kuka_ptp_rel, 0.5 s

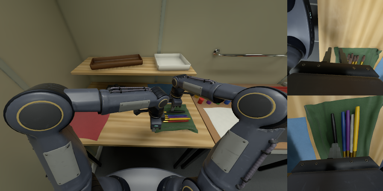R joints -6 26 5 89 -23 71 -71, 481 -198 40, -2 0 -100, -100 0 2, 0. L joints -38 30 16 98 -21 72 -28, 330 -55 67, 0 1 -100, 100 0 0, 24. Torso joints 309. Base. Head 0 42. Camera 56 -1 549, 74 0 -67, 0 -100 0

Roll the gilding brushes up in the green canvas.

R: PTP_REL {A1 -0.16, A2 -1.32, A3 0.10, A4 1.08, A5 -0.17, A6 -0.62, A7 0.23}
R: GRIP(22.0)
